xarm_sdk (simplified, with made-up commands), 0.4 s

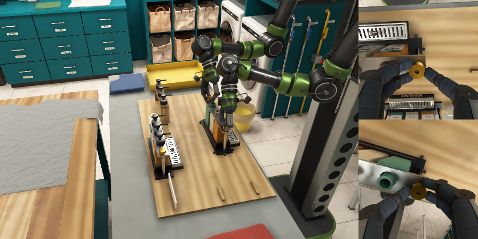R 492 -117 153, 0 0 -100, 37 -93 0, 19, tips 0 -20 146, 12 16 147, -12 17 147. L 493 108 154, 0 0 -100, 14 99 0, 15, tips 0 17 143, 12 -17 146, -12 -14 145. Base. Camera 856 943 835, -16 -79 -59, -98 21 -1
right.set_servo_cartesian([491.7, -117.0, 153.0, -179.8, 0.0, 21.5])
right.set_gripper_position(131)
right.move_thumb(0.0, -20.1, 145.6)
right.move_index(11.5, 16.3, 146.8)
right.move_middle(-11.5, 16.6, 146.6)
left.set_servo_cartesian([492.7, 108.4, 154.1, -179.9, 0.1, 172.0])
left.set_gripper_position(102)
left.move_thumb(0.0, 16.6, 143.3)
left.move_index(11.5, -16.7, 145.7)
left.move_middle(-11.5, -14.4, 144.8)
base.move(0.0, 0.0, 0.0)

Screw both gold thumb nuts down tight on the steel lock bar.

right.set_servo_cartesian([491.1, -116.6, 152.9, -180.1, 0.4, -26.6])
right.set_gripper_position(6)
right.move_thumb(0.0, -7.9, 141.3)
right.move_index(11.5, 6.6, 143.6)
right.move_middle(-11.5, 6.2, 143.3)
left.set_servo_cartesian([492.9, 107.4, 154.8, -180.0, -0.1, 123.7])
left.set_gripper_position(0)
left.move_thumb(0.0, -0.8, 136.1)
left.move_index(11.5, 0.9, 139.4)
left.move_middle(-11.5, 0.0, 139.9)
base.move(0.0, 0.2, 0.0)
